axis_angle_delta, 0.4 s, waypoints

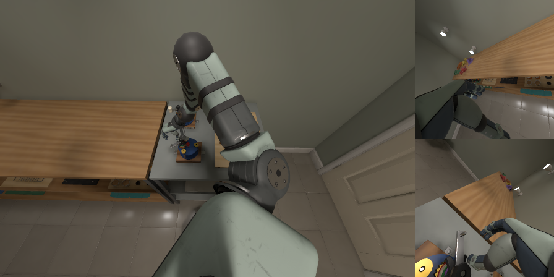R 493 -286 138, 0 0 -100, 89 46 0, 44, tips 14 12 104, 20 69 105, 6 69 105, -8 34 56. L 512 279 421, 0 0 -100, -100 0 0, 81, tips 13 10 103, 18 -89 104, 3 -89 105, -11 -90 102. Base. Head -54 55. Camera 98 -56 734, 33 -46 -82, -81 -59 0

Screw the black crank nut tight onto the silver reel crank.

right position: -2.6 -2.0 0.0; rotation: -0.98 -0.21 -0.04 0.1; gripper: 4.6; thumb: -0.1 -0.2 0.0; index: 0.1 0.1 -0.1; middle: 0.0 0.0 0.0; ring: 0.0 0.0 -0.1
left position: -0.1 -0.1 0.1; rotation: 0.50 -0.87 0.02 0.1
base: 0.0 0.0 0.0
